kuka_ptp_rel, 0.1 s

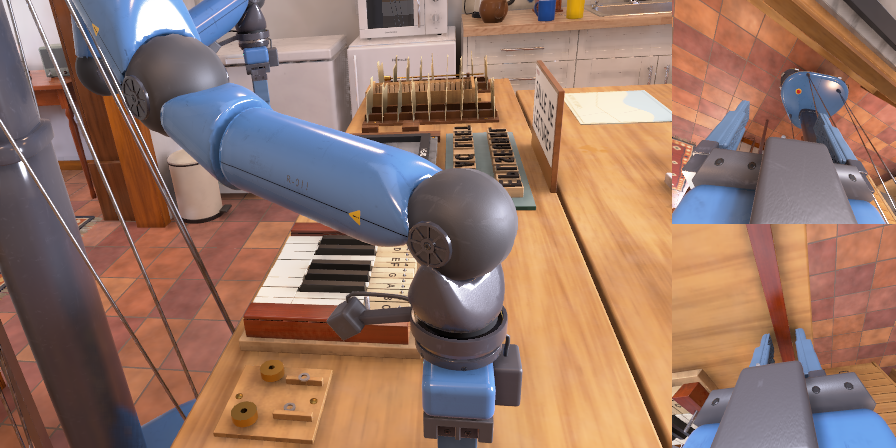R joints 52 28 57 0 -85 -32, 395 -621 899, 0 0 -100, -35 -94 0, 34. L joints 21 -17 131 0 -114 -21, 300 300 1010, 0 0 -100, 0 -100 0, 94. Torso joints 830. Base. Camera 267 -950 1294, 12 89 -43, 98 -17 -9

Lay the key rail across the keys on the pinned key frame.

R: PTP_REL {A1 0.00, A2 0.03, A3 -0.07, A4 0.00, A5 0.03, A6 0.00}
R: GRIP(15.2)
